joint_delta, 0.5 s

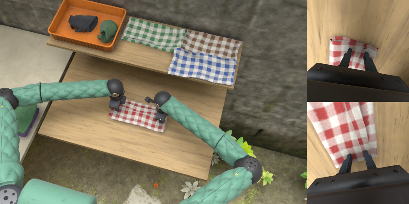R joints 77 42 -91 105 75 -82 -26, 756 -150 17, 4 0 -100, 100 0 4, 36. L joints 74 37 -87 103 73 -85 157, 757 93 18, 4 0 -100, 100 1 4, 36. Torso joints 653. Base. Camera -19 -317 1705, 45 12 -89, 28 -96 1

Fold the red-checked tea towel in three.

R500494503483504500489525 L500493502482503500489525 B500500500
